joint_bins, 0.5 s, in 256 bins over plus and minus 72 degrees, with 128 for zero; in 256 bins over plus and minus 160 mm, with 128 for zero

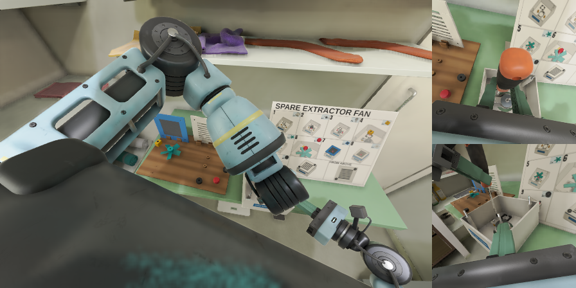R joints 3 24 -6 123 -102 53 -53, 388 -125 950, 47 84 -25, 87 -49 0, 0. L joints 120 0 -118 118 -124 88 -46, 419 -4 1019, 72 11 -69, 15 -99 -1, 26. Torso joints 495. Base. Camera 114 33 1418, 61 27 -74, 41 -91 0

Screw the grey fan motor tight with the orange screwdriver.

128 128 128 128 128 128 128 0 125 116 132 109 134 127 121 1 128 128 128 128
